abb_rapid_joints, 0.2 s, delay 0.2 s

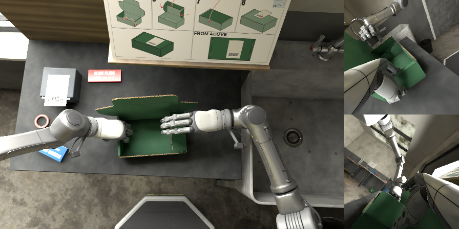R joints 20 25 -20 87 114 -73 -81, 524 -47 130, -7 75 -66, -6 65 75, 101, tips 10 -5 134, 25 111 135, 6 113 135, -11 113 132. L joints 60 52 -112 87 -16 18 66, 515 156 23, 1 -7 -100, -5 100 -7, 3, tips 17 -42 132, 29 -61 135, 6 -61 134, -11 -61 131. Torso joints 863. Base. Camera 381 -25 1079, 20 0 -98, 1 -100 1
T_ROB_R: MoveAbsJ [20.2,25.0,-20.1,87.4,113.8,-72.7,-81.1], vmax, fine, tool0;
T_ROB_R: g_MoveTo 100.9;
T_ROB_R: Set_thumb [9.5,-5.1,133.5];
T_ROB_R: Set_index [24.9,111.1,135.3];
T_ROB_R: Set_middle [6.3,113.0,135.1];
T_ROB_R: Set_ring [-11.2,113.4,131.6];
T_ROB_L: MoveAbsJ [60.1,51.6,-112.1,86.8,-15.7,17.6,66.3], vmax, fine, tool0;
T_ROB_L: g_MoveTo 2.8;
T_ROB_L: Set_thumb [17.4,-42.2,132.0];
T_ROB_L: Set_index [28.6,-61.0,134.9];
T_ROB_L: Set_middle [6.1,-61.3,134.1];
T_ROB_L: Set_ring [-11.3,-61.4,130.7];
Set_torso [862.7];
Set_base [0.0,0.0,0.0];

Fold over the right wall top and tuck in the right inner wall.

T_ROB_R: MoveAbsJ [21.1,26.7,-22.9,88.3,111.1,-70.6,-79.5], vmax, fine, tool0;
T_ROB_R: g_MoveTo 89.9;
T_ROB_R: Set_thumb [9.6,-2.3,134.0];
T_ROB_R: Set_index [24.9,107.2,135.4];
T_ROB_R: Set_middle [6.3,104.4,135.1];
T_ROB_R: Set_ring [-11.2,106.1,131.6];
T_ROB_L: MoveAbsJ [59.4,50.9,-112.0,85.6,-15.5,18.0,65.8], vmax, fine, tool0;
T_ROB_L: g_MoveTo 0.0;
T_ROB_L: Set_thumb [21.3,-75.8,114.8];
T_ROB_L: Set_index [21.6,-40.9,125.7];
T_ROB_L: Set_middle [5.7,-51.9,129.8];
T_ROB_L: Set_ring [-11.2,-57.6,129.4];
Set_base [-0.1,0.0,0.0];
